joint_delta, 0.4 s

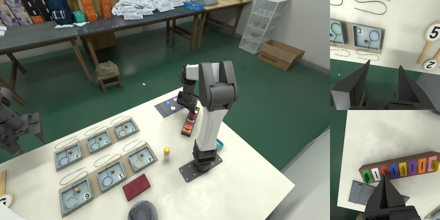R joints -19 9 113 59 91 -58, 306 -426 45, -2 0 -100, -63 78 1, 0. L joints 1 22 76 78 90 4, 399 292 129, 6 0 -100, -5 100 0, 75. Camera -90 -37 644, 60 -32 -74, -47 -88 0

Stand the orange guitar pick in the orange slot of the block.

R500462491527500502501
